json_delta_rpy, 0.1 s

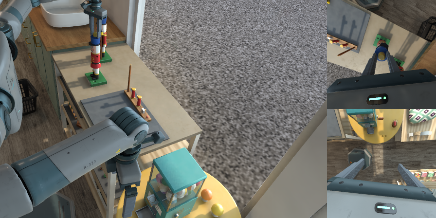R 408 -495 483, 0 0 -100, 0 -100 0, 128. L 512 631 348, 0 0 -100, -70 72 0, 36. Base. Camera 284 -872 1168, 35 66 -67, 93 -33 16

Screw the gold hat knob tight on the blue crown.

{"left": {"rotation": {"roll": 0.0, "pitch": 0.0, "yaw": 11.5}}}
